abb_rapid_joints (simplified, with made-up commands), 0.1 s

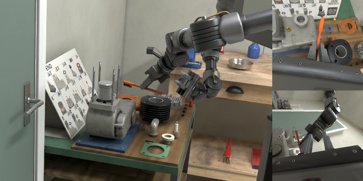R joints -11 43 -70 93 68 53 -59, 294 -237 1035, 69 53 48, -53 -8 85, 30. L joints 71 -16 -108 80 -36 -39 -66, 447 -249 1004, 38 -52 -76, -81 -59 0, 11. Torso joints 932. Base. Camera 1110 1360 1542, -35 -89 -31, -94 34 8
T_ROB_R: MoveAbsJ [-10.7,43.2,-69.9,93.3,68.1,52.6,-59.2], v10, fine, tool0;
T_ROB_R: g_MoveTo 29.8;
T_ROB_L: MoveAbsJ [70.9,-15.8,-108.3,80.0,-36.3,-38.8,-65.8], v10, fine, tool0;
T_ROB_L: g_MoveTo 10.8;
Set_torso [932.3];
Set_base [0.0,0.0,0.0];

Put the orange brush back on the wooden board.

T_ROB_R: MoveAbsJ [-10.8,43.2,-69.8,93.2,68.2,52.7,-59.1], v10, fine, tool0;
T_ROB_L: MoveAbsJ [70.8,-14.8,-108.1,80.9,-35.3,-38.3,-66.0], v40, fine, tool0;
T_ROB_L: g_MoveTo 0.5;
